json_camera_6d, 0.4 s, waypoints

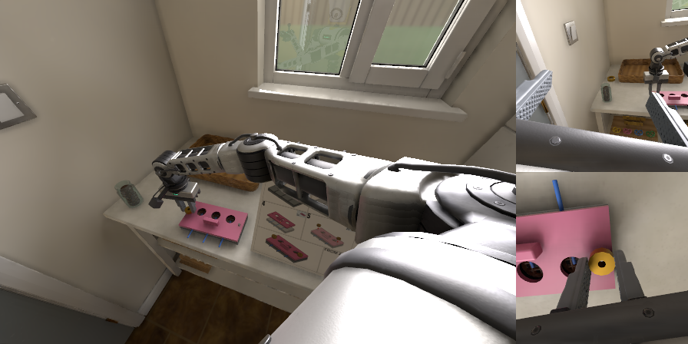R -252 132 625, 0 74 67, -99 -10 12, 28. L -518 173 33, 6 -61 79, 93 31 18, 110. Base. Head -36 42. Camera 575, 0 -74 -67
{"right": {"position": [-0.252, 0.132, 0.625], "rotation": [-0.154, 0.666, -0.730, -0.988, -0.101, 0.116], "gripper": 0.028}, "left": {"position": [-0.518, 0.173, 0.033], "rotation": [0.356, -0.724, -0.591, 0.933, 0.313, 0.179], "gripper": 0.110}, "base": [0.000, 0.000, 0.000], "head": [-0.630, 0.733]}

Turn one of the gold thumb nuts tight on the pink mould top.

{"right": {"position": [-0.252, 0.134, 0.625], "rotation": [-0.846, 0.362, -0.392, -0.533, -0.565, 0.630], "gripper": 0.020}, "left": {"position": [-0.518, 0.173, 0.034], "rotation": [0.356, -0.724, -0.591, 0.933, 0.313, 0.179], "gripper": 0.110}, "base": [0.000, 0.000, 0.000], "head": [-0.629, 0.733]}
